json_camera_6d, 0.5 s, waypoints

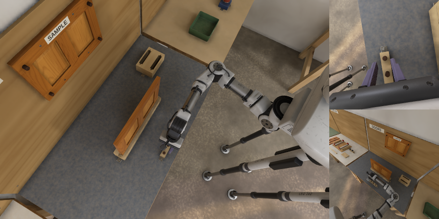R 10 214 1068, -23 64 74, -90 -42 8, 34. Base. Camera 1143, 9 -37 -92
{"arm": {"position": [0.010, 0.214, 1.068], "rotation": [-0.359, 0.648, -0.671, -0.905, -0.419, 0.079], "gripper": 0.034}, "base": [0.000, 0.000, 0.000]}

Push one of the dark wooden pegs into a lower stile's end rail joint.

{"arm": {"position": [0.001, 0.235, 1.096], "rotation": [-0.359, 0.648, -0.671, -0.905, -0.419, 0.079], "gripper": 0.034}, "base": [0.000, 0.000, 0.000]}
